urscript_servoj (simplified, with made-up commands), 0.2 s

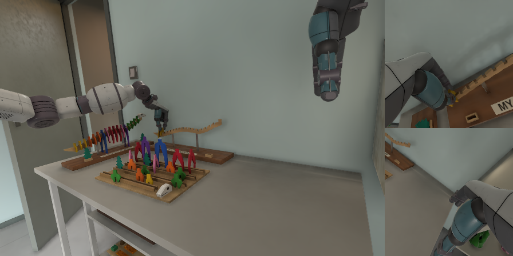R joints 44 139 -41 116 -32 21 155, 517 -620 327, 0 0 -100, 100 0 0, 119, tips 21 -14 152, 30 130 154, 6 130 155. L joints 100 27 -60 68 43 -69 32, 998 159 136, 2 4 -100, -100 5 -2, 0, tips 22 -43 153, 25 -72 155, 9 -55 79. Torso joints 387. Base. Camera 90 -601 338, 84 51 -18, 51 -86 -6
right: servoj([0.7667, 2.4213, -0.7129, 2.0251, -0.5518, 0.3723, 2.7095])
right: rq_move(0)
right: set_thumb([0.021, -0.014, 0.152])
right: set_index([0.030, 0.130, 0.154])
right: set_middle([0.006, 0.130, 0.155])
left: servoj([1.7444, 0.4629, -1.0455, 1.1926, 0.7481, -1.2104, 0.5655])
left: rq_move(255)
left: set_thumb([0.022, -0.043, 0.153])
left: set_index([0.025, -0.072, 0.155])
left: set_middle([0.009, -0.055, 0.079])
set_torso([0.387])
set_base([0.000, 0.000, 0.0000])

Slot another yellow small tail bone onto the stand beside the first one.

right: servoj([0.7656, 2.4206, -0.7121, 2.0241, -0.5518, 0.3726, 2.7096])
left: servoj([1.7314, 0.4609, -1.0465, 1.1866, 0.7399, -1.1965, 0.5672])
left: set_thumb([0.024, -0.057, 0.149])
left: set_index([0.027, -0.057, 0.150])
set_base([0.000, 0.000, -0.0001])
